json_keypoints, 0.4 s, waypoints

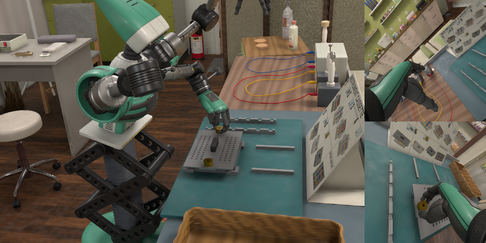R 442 -53 73, 0 0 -100, 88 -48 0, 23, tips 15 26 125, 24 64 126, 6 63 125, -10 43 56, -22 42 51. L 480 281 410, 0 0 -100, -100 0 0, 96, tips 15 12 123, 21 -106 124, 4 -106 125, -13 -107 122, -28 -104 102. Base. Camera 893 -1366 765, -37 82 -43, 92 38 -8
{"right": {"points": [442.4, -53.5, 193.1, 423.7, -43.0, 73.1, 461.2, -63.3, 73.0], "thumb": [15.3, 26.1, 124.7], "index": [24.0, 64.2, 125.6], "middle": [6.0, 63.3, 124.9], "ring": [-9.7, 42.5, 55.9], "little": [-21.8, 41.5, 50.8]}, "left": {"points": [479.9, 281.3, 529.7, 421.9, 281.2, 409.7, 537.9, 281.3, 409.7], "thumb": [15.1, 12.0, 123.1], "index": [21.1, -105.7, 124.2], "middle": [4.0, -106.2, 125.3], "ring": [-12.5, -106.9, 121.5], "little": [-28.1, -104.4, 102.2]}, "base": [0.0, 0.0, 0.000]}

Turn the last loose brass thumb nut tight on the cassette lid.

{"right": {"points": [444.0, -53.1, 192.9, 419.4, -49.3, 73.0, 467.5, -58.3, 72.8], "thumb": [16.2, 23.3, 124.9], "index": [24.1, 69.2, 125.7], "middle": [6.0, 66.6, 125.1], "ring": [-9.9, 42.0, 56.3], "little": [-21.2, 40.7, 51.7]}, "left": {"points": [480.3, 280.6, 529.3, 422.2, 280.4, 409.3, 538.2, 280.6, 409.3]}, "base": [0.2, -0.1, -0.001]}
